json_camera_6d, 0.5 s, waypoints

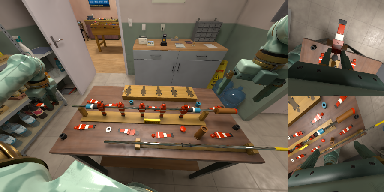R 353 -5 362, 0 72 69, 94 23 -24, 110. L -484 37 507, -19 73 66, -5 -68 73, 30. Base. Head 20 44. Camera 530, 0 -72 -69
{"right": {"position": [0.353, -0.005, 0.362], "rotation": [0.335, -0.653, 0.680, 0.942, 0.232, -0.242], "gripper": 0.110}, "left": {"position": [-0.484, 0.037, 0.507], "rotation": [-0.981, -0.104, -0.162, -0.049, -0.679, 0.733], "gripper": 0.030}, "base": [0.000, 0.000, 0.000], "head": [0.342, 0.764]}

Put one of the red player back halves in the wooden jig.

{"right": {"position": [0.353, -0.005, 0.362], "rotation": [0.335, -0.653, 0.680, 0.942, 0.232, -0.242], "gripper": 0.110}, "left": {"position": [-0.349, -0.003, 0.575], "rotation": [-0.854, -0.442, 0.274, 0.506, -0.580, 0.638], "gripper": 0.020}, "base": [0.000, 0.000, 0.000], "head": [0.342, 0.764]}
